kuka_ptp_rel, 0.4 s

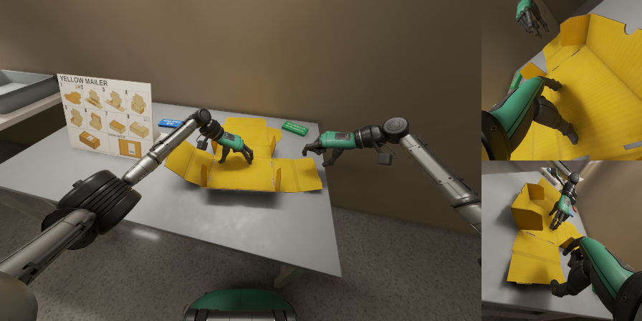R joints 37 50 -21 85 98 -70 -62, 546 -265 856, 13 22 -97, 38 89 25, 40, tips 16 10 120, 14 86 120, 6 44 74, -10 40 66, -21 39 59. L joints 65 13 -48 53 80 -74 -68, 595 22 794, 2 -5 -100, 0 100 -5, 96, tips 15 15 120, 24 -106 124, 7 -107 125, -10 -40 66, -21 -39 59. Torso joints 221. Base. Head 0 38. Camera 147 1 1271, 69 0 -73, 0 -100 0

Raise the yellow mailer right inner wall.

R: PTP_REL {A1 -2.12, A2 -1.93, A3 0.76, A4 -4.34, A5 1.67, A6 0.56, A7 -5.74}
R: GRIP(42.2)
L: PTP_REL {A1 -0.04, A2 0.05, A3 0.00, A4 0.12, A5 -0.01, A6 0.00, A7 0.06}
SET_base({forward 0.0, left -0.2, turn_left -0.05})
